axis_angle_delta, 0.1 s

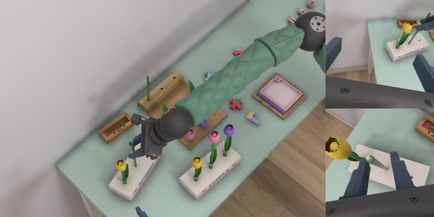R 671 406 976, 37 50 -78, 81 -59 1, 32. L 460 578 1105, 86 -6 -50, -11 -99 -7, 110. Base. Camera 23 700 2390, 43 -27 -86, -57 -82 -3

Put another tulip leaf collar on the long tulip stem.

right position: -0.3 -0.6 0.8; rotation: 0.96 0.25 -0.10 0.1
left position: 0.0 0.0 0.0; rotation: 0.27 -0.96 0.00 0.1
base: 0.0 0.0 0.0
